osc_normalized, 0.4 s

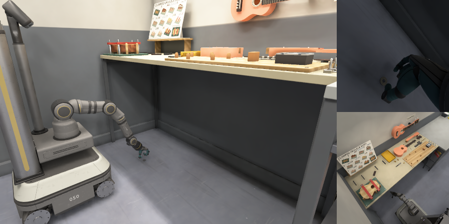R 566 -5 30, 0 0 -100, 100 0 0, 23, tips 13 14 91, 14 63 91, 5 37 62. Base. Camera -129 -1201 877, 59 74 -32, 78 -62 -1

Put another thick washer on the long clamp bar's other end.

[0.001, 0.000, -0.061, 0.000, 0.000, 0.000, 0.66, 0.005, 0.045, -0.009, 0.003, -0.032, -0.007, 0.000, 0.001, -0.006, 0.000, 0.000, 0.000]
